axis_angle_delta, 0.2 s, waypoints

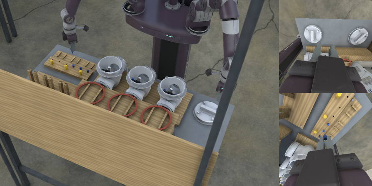R 328 -440 183, 0 0 -100, -70 -71 0, 11. L 408 432 282, 0 0 -100, 99 -17 0, 30. Base. Camera 1574 491 1559, -61 -25 -76, -41 91 3

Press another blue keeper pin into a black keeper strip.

right position: 1.5 9.4 4.0; rotation: 0.95 -0.12 0.30 0.4; gripper: 0.0
left position: 0.0 0.0 0.0
base: 0.0 0.0 0.0
